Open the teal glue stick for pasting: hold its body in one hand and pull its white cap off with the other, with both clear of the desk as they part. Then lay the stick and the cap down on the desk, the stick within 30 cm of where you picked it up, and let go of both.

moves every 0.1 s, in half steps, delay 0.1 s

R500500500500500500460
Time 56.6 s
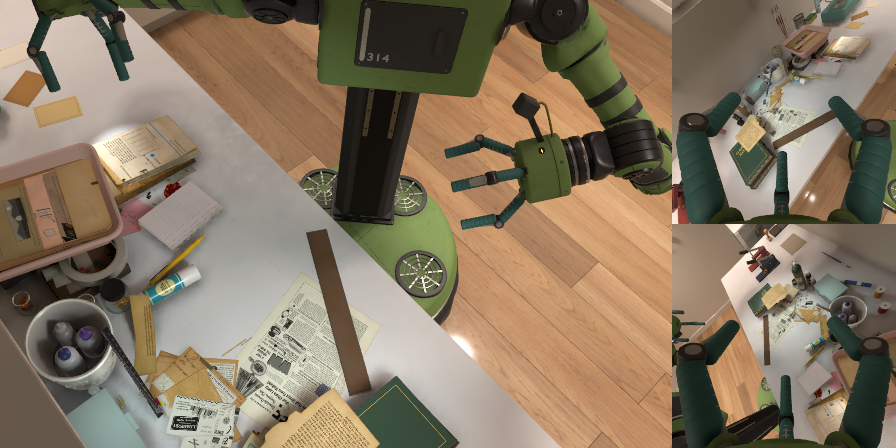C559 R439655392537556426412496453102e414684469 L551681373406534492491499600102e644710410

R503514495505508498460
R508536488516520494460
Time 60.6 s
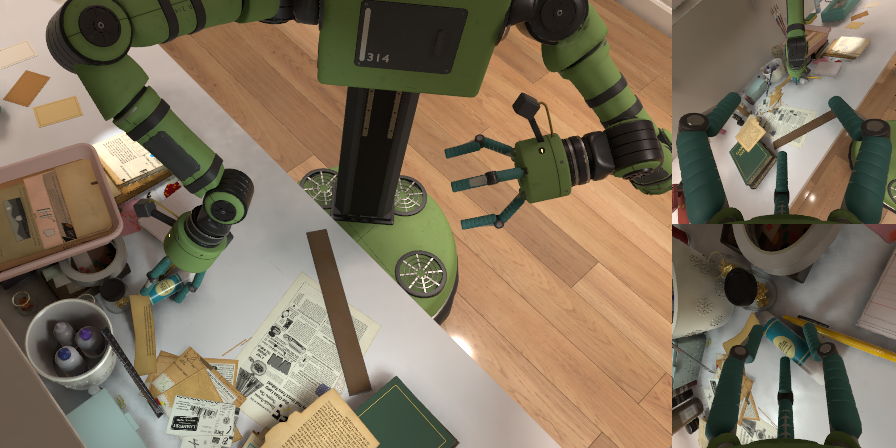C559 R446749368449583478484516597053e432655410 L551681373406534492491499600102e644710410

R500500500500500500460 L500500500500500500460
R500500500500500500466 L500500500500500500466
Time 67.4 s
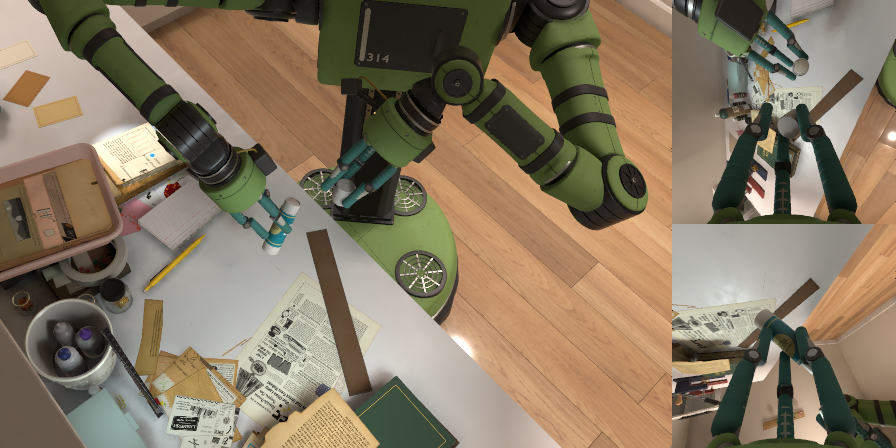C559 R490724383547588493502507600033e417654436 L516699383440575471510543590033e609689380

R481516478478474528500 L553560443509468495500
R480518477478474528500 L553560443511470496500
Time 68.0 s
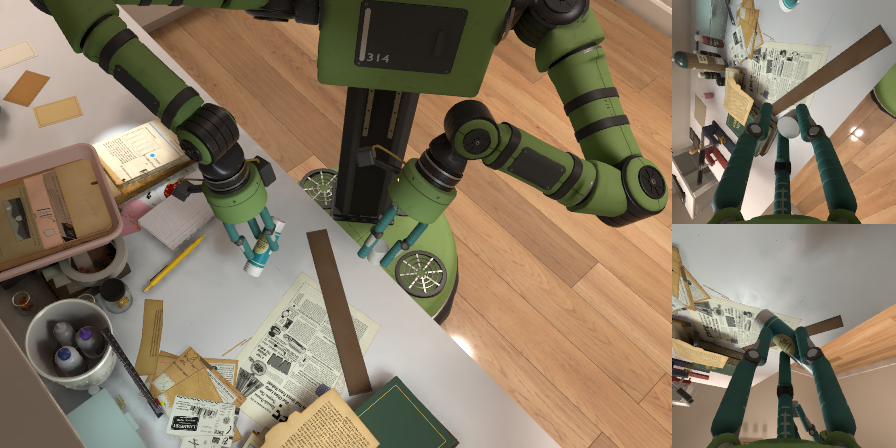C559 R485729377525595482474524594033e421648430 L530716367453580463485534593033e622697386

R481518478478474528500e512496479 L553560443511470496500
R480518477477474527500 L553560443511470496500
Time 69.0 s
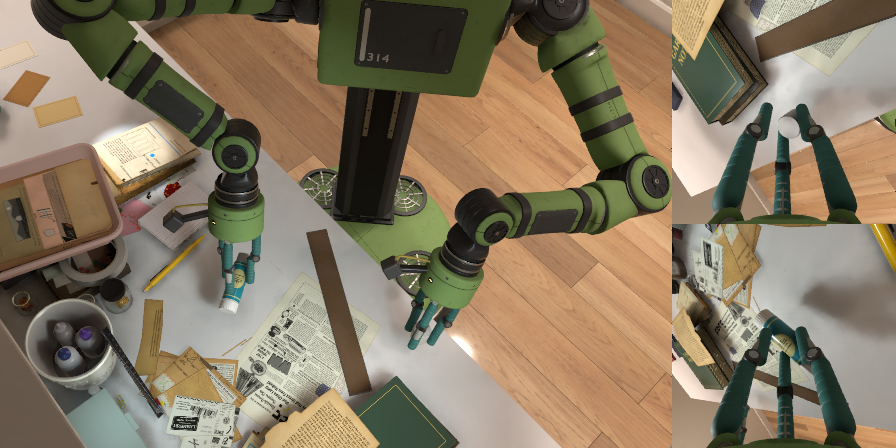C559 R475740367496588453428530563033e427649419 L549743346473587459451525584033e629705394

R493544490490490511500 L503530499
R495536496496494505500 L500524500
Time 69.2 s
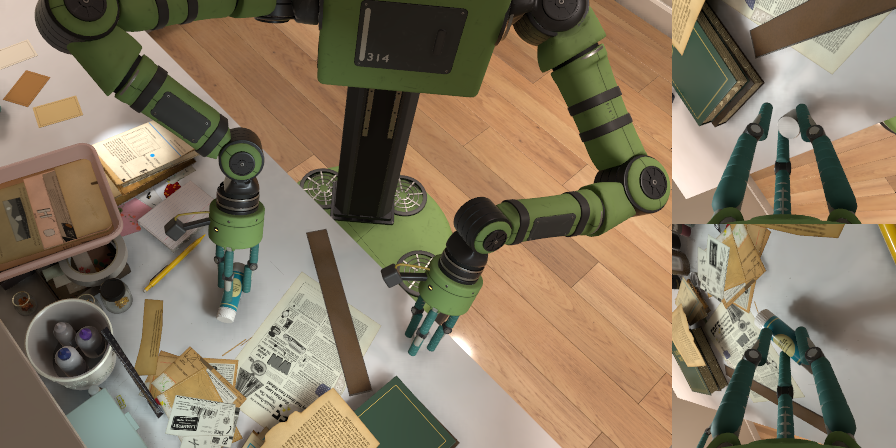C559 R474745365492585448423528557033e428653415 L550747345473587459451524584033e629707395

R498524499 L500516500
L500508500
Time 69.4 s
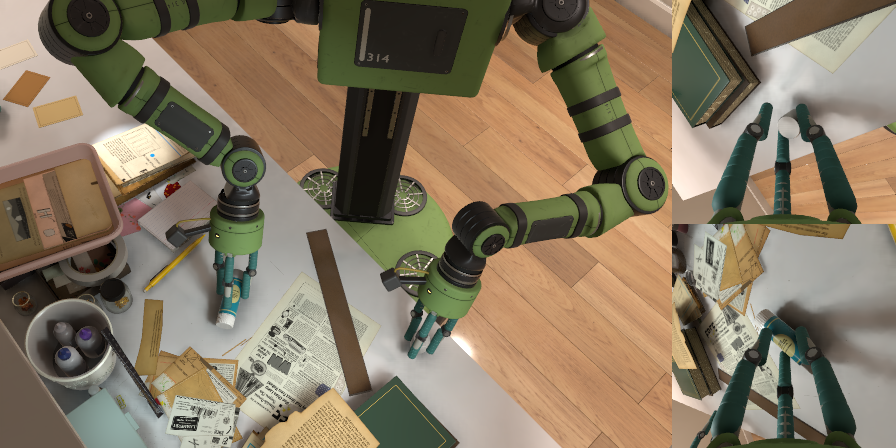C559 R474749365492584446421527555033e428656414 L550750345474587459450525583033e629708396

hold
hold
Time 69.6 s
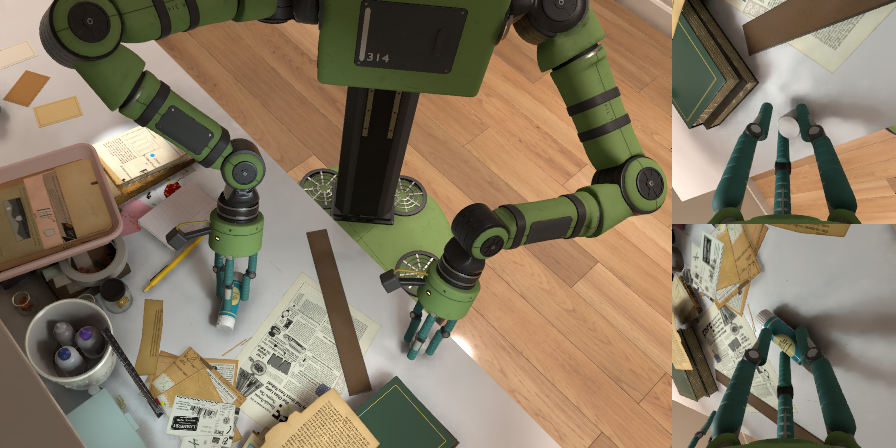C559 R474749365492584446421527554033e428656414 L550750345474587458451525583033e629708396

R502502501500500500522 L500502500502500501523
hold
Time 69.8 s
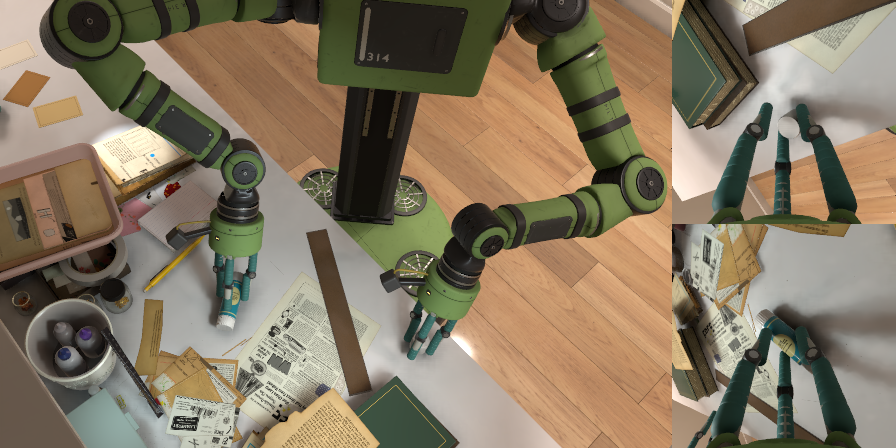C559 R474749365492584446421527554033e428656414 L550750345474587458451525583033e629708396

L500502500
hold
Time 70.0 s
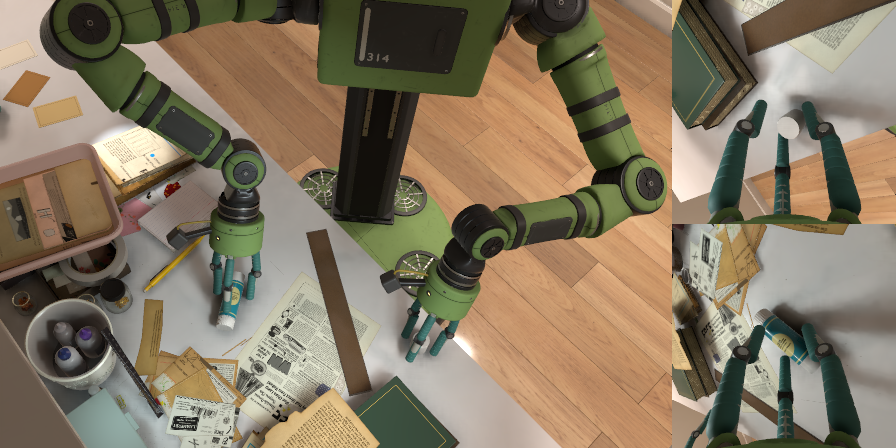C559 R474750365492584446421527554055e428657413 L550751345473587459450524583056e629708396

hold
hold
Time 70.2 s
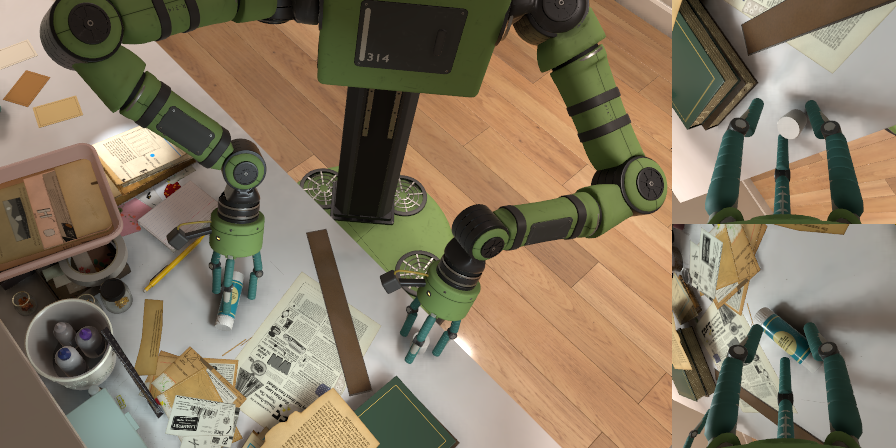C559 R474750365492584446421527554055e428657413 L550751345473587459450524583056e629708396

R499488502 L501488503
R500466504 L506468507
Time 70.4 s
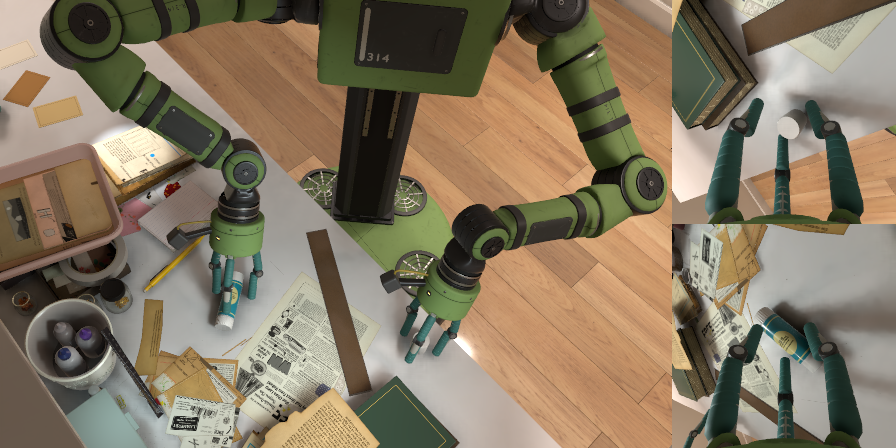C559 R474750365492584446421527554055e428657413 L550751345473587459450524583056e629708396

R500438509e491456529 L508438512
R501414512e490440540 L511416518
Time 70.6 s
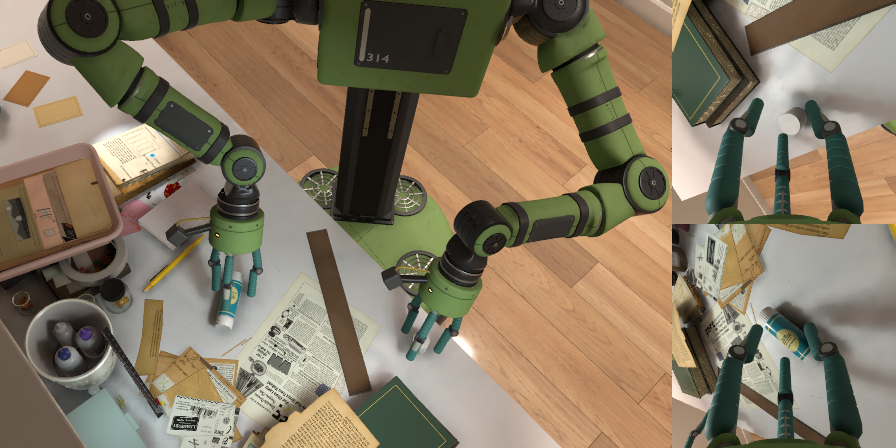C559 R474745365492584446421528554055e427653416 L550746346473587459450524583056e630706395

R501408512 L512408521
R501412512 L513414519
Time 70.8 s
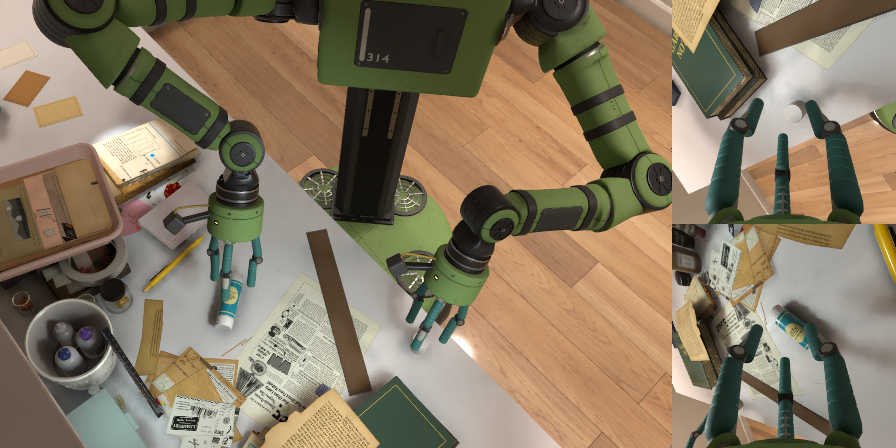C559 R474738366492583446421528554055e427650418 L551739348473587459450524583056e631705395

R500436509 L509436515
R500464504 L504464506
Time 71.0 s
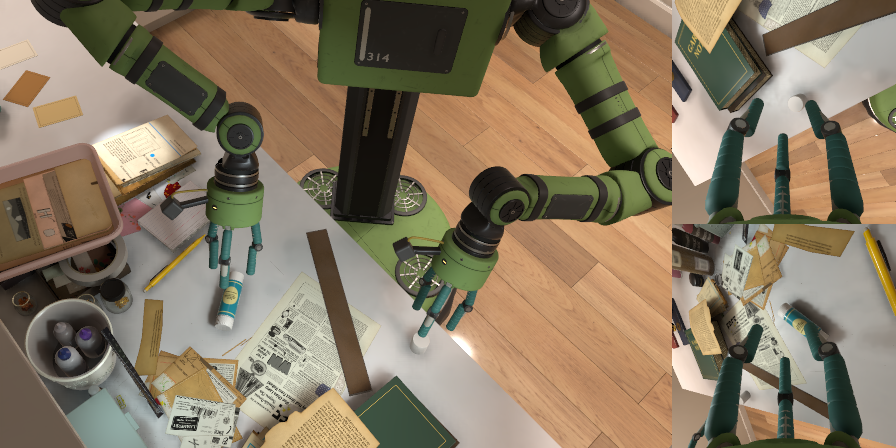C559 R474730367492584446421528554055e426645422 L552732350473587459450524583056e632701394

hold
hold
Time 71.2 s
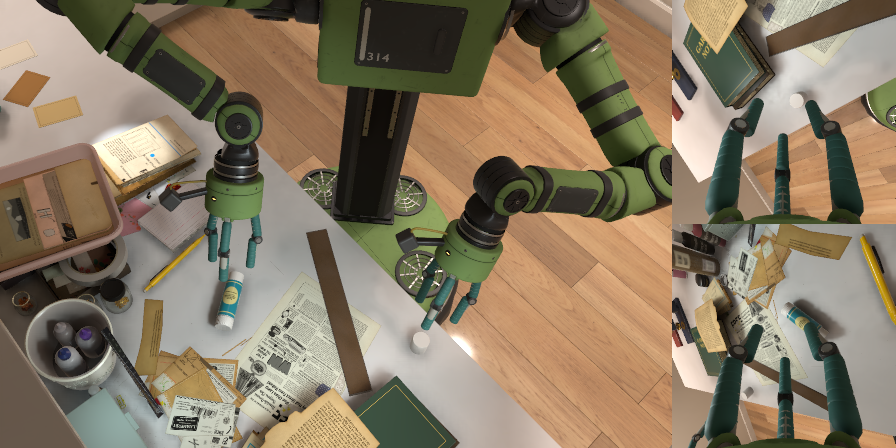C559 R474727368492584446421528554055e425643425 L553729350473587459450524583056e632699393

R501500498
hold
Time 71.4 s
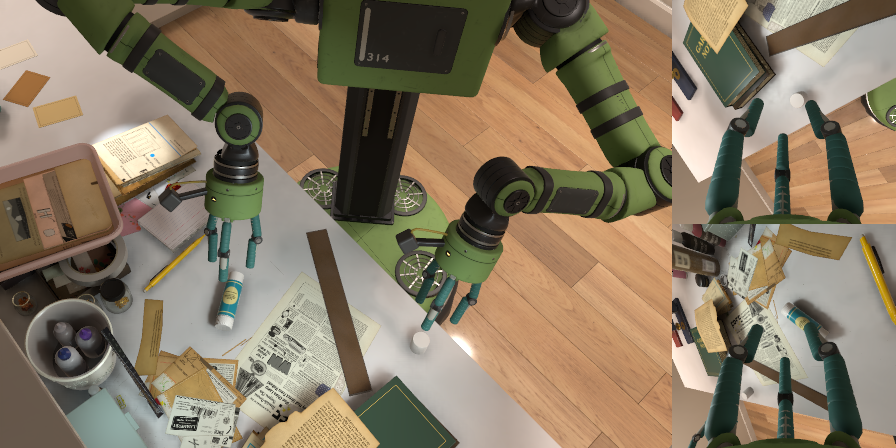C559 R474727368492584446421527554055e425643425 L553729350473587459450524583056e632699393

hold
hold
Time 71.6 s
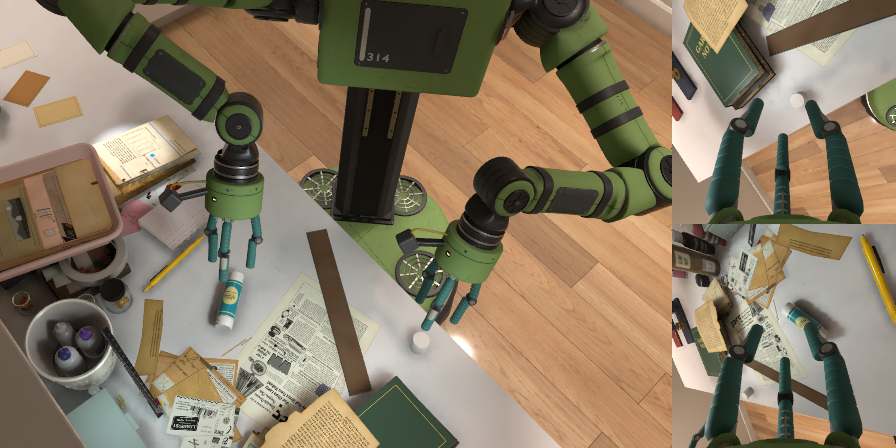C559 R474727368492584446421527554055e425643425 L553729350473587459450524583056e632699393

hold
hold
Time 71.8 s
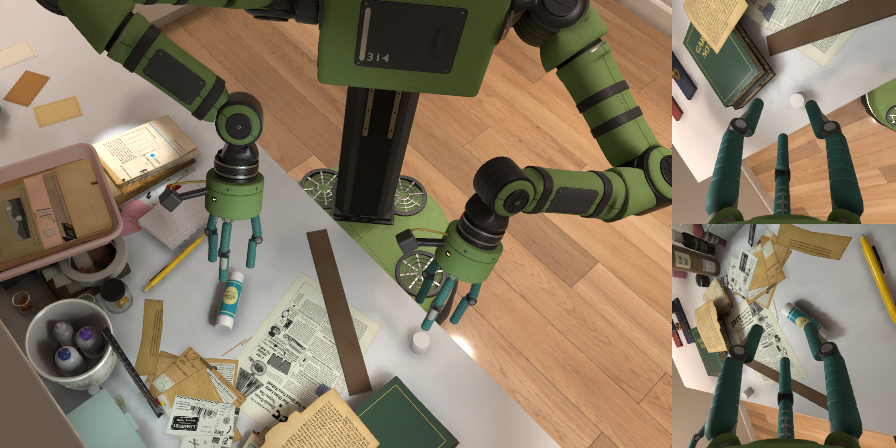C559 R474727368492584446421527554055e425643425 L553729350473587459450524583056e632699393

hold
hold
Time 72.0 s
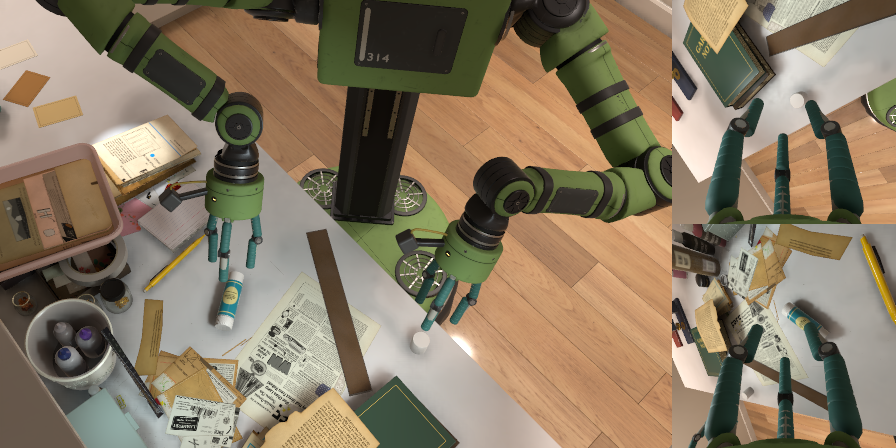C559 R474727368492584446421527554055e425643425 L553729350473587459450524583056e632699393

hold
hold
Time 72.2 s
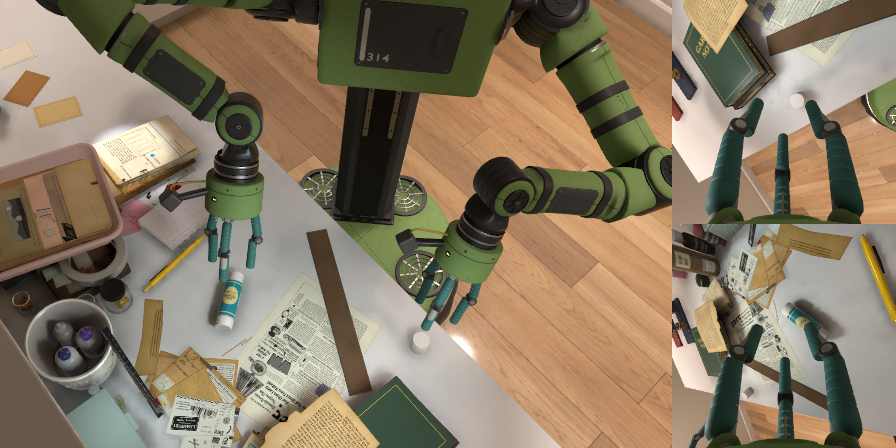C559 R474727368492584446421527554055e425643425 L553729350473587459450524583056e632699393

done
